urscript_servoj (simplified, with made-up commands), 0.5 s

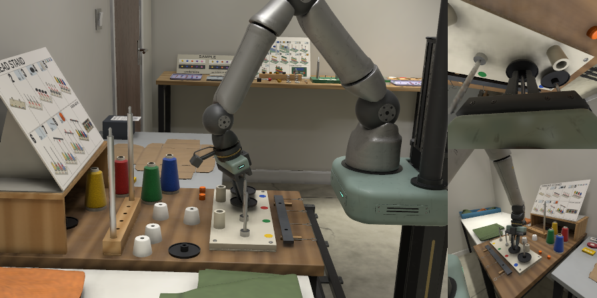R joints -13 35 7 117 -8 48 1, 398 116 850, -31 -14 -94, 43 -90 0, 16. Torso joints 518. Camera 442 1478 1353, 1 -96 -27, -100 -1 2
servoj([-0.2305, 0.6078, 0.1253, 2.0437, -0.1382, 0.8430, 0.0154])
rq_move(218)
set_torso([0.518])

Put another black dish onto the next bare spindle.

servoj([-0.2301, 0.6069, 0.1253, 2.0460, -0.1384, 0.8415, 0.0154])
rq_move(185)
